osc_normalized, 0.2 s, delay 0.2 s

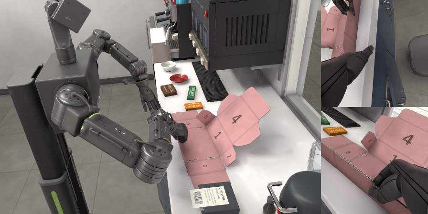R 426 10 933, -9 33 -94, 97 25 0, 0, tips 10 34 103, 14 45 103, 3 45 103, -10 42 101, -23 46 92. L 296 268 948, -22 25 -94, -56 76 33, 24, tips 47 -87 63, 22 -119 83, 3 -129 86, -15 -122 81, -34 -103 72. Base. Camera 315 -1042 1725, 4 86 -51, 99 -10 -8

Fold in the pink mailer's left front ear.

[0.002, -0.005, -0.014, 0.001, -0.002, -0.017, 1.00, 0.002, 0.010, -0.008, 0.007, 0.033, 0.016, 0.004, 0.008, -0.003, 0.000, 0.000, 0.000, 0.000, 0.000, 0.000, 0.144, -0.051, -0.009, 0.011, -0.002, 0.024, 0.40, 0.000, 0.000, 0.000, 0.000, 0.000, 0.000, 0.000, 0.000, 0.000, 0.000, 0.000, 0.000, 0.000, 0.000, 0.000, 0.000, 0.000, 0.000]
